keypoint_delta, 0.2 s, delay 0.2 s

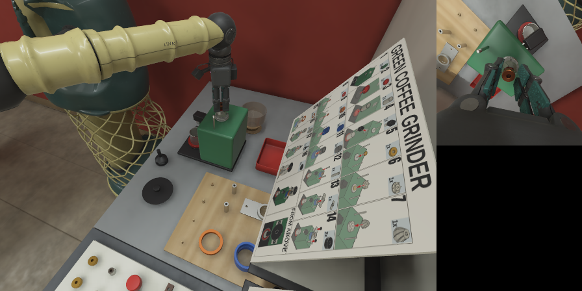R -1 477 616, 0 100 0, -8 0 100, 32. Camera 1491, -1 75 66, 100 2 0

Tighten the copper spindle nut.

R500500500499501532501501469
